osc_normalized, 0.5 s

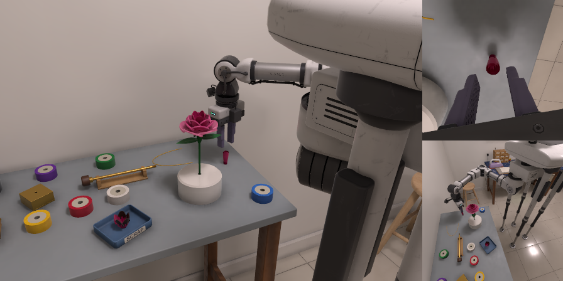R 691 -160 81, -1 0 -100, 11 -99 0, 33. Base. Camera -34 492 588, 69 -56 -46, -63 -78 1

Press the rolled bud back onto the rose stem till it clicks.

[-0.002, 0.000, -0.120, 0.000, 0.000, 0.000, 0.39, 0.000, 0.000, 0.000]
